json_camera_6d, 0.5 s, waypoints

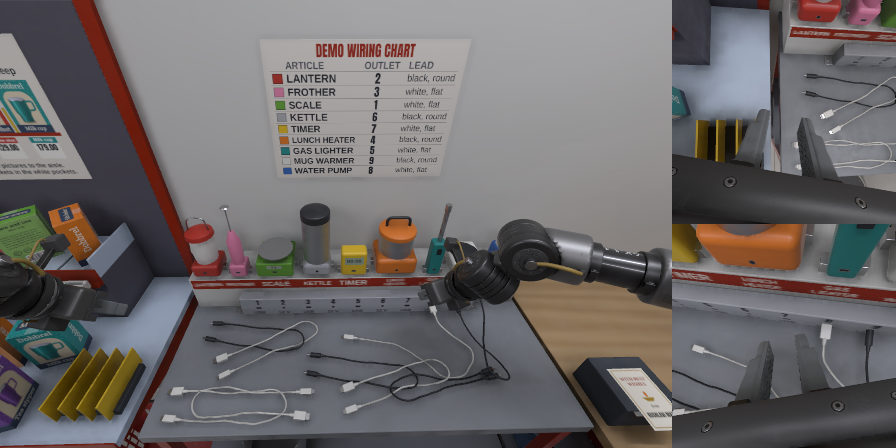R 224 168 689, -20 36 91, 93 -22 30, 24. L -430 159 541, 10 40 91, 98 11 -16, 30. Base. Head -3 36. Camera 694, 0 -81 -59
{"right": {"position": [0.224, 0.168, 0.689], "rotation": [-0.311, -0.904, 0.292, 0.928, -0.223, 0.297], "gripper": 0.024}, "left": {"position": [-0.430, 0.159, 0.541], "rotation": [0.166, -0.911, 0.377, 0.981, 0.113, -0.158], "gripper": 0.030}, "base": [0.000, 0.000, 0.000], "head": [-0.052, 0.628]}

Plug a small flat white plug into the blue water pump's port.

{"right": {"position": [0.130, 0.181, 0.677], "rotation": [-0.726, -0.687, -0.018, 0.472, -0.518, 0.713], "gripper": 0.024}, "left": {"position": [-0.430, 0.159, 0.542], "rotation": [0.166, -0.911, 0.378, 0.981, 0.113, -0.158], "gripper": 0.030}, "base": [0.000, 0.000, 0.001], "head": [-0.052, 0.628]}
